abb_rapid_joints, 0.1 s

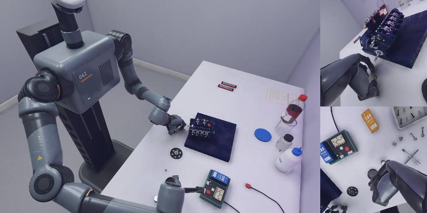R joints 47 46 -44 64 -88 89 -97, 562 -119 103, -39 82 -42, 17 -38 -91, 0, tips 24 43 81, 23 47 124, 6 44 75, -13 40 67. L joints -1 10 -24 118 146 110 -99, 435 170 2, 4 4 -100, -35 -94 -6, 10, tips 17 -28 107, 26 -65 109, 6 -44 75, -13 -40 67. Torso joints 649. Camera 672 -424 832, -35 61 -71, 87 50 0
T_ROB_R: MoveAbsJ [46.7,45.6,-43.9,64.5,-88.0,88.6,-97.2], vmax, fine, tool0;
T_ROB_R: g_MoveTo 0.0;
T_ROB_R: Set_thumb [23.8,43.3,80.7];
T_ROB_R: Set_index [23.5,46.9,123.6];
T_ROB_R: Set_middle [5.6,44.0,75.2];
T_ROB_R: Set_ring [-13.1,39.8,67.3];
T_ROB_L: MoveAbsJ [-1.4,10.4,-23.7,118.3,146.3,110.4,-98.9], vmax, fine, tool0;
T_ROB_L: g_MoveTo 10.0;
T_ROB_L: Set_thumb [17.1,-27.8,107.4];
T_ROB_L: Set_index [25.6,-65.1,109.1];
T_ROB_L: Set_middle [5.6,-43.7,74.9];
T_ROB_L: Set_ring [-13.1,-40.1,66.6];
Set_torso [649.2];

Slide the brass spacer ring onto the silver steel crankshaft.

T_ROB_R: MoveAbsJ [46.7,45.6,-43.9,64.5,-88.0,88.5,-97.2], vmax, fine, tool0;
T_ROB_R: Set_thumb [24.5,45.1,81.2];
T_ROB_R: Set_index [23.4,47.4,123.5];
T_ROB_R: Set_middle [5.6,43.7,75.4];
T_ROB_R: Set_ring [-13.0,39.8,67.2];
T_ROB_L: MoveAbsJ [1.1,8.5,-24.5,115.0,142.5,114.4,-102.9], vmax, fine, tool0;
T_ROB_L: Set_thumb [16.8,-27.8,107.7];
T_ROB_L: Set_index [25.6,-65.3,109.1];
T_ROB_L: Set_middle [5.6,-43.7,74.6];
T_ROB_L: Set_ring [-13.2,-40.1,66.7];
